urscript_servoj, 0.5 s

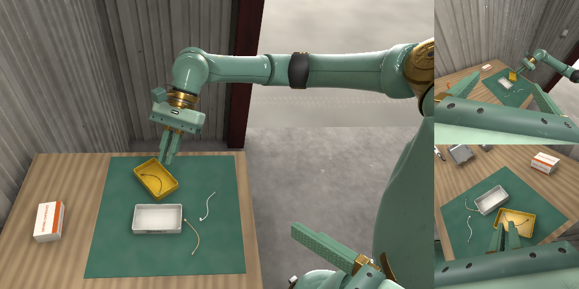R joints 55 46 -34 87 -118 87 -70, 594 -244 64, 29 63 -72, 91 -42 -1, 10. L joints 58 48 -25 143 84 -76 -134, 450 100 300, 62 -73 -29, -77 -63 -5, 110. Torso joints 274. Camera 518 226 633, -5 -67 -74, -100 4 3
servoj([0.9532, 0.7980, -0.5918, 1.5128, -2.0523, 1.5233, -1.2153]) # right
rq_move(233) # right
servoj([1.0189, 0.8387, -0.4368, 2.5025, 1.4677, -1.3205, -2.3439]) # left
rq_move(0) # left
set_torso([0.274])

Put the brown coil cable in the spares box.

servoj([0.9722, 0.7819, -0.6116, 1.4847, -2.0628, 1.5276, -1.2341]) # right
rq_move(232) # right
servoj([1.0181, 0.8385, -0.4362, 2.5017, 1.4688, -1.3188, -2.3464]) # left
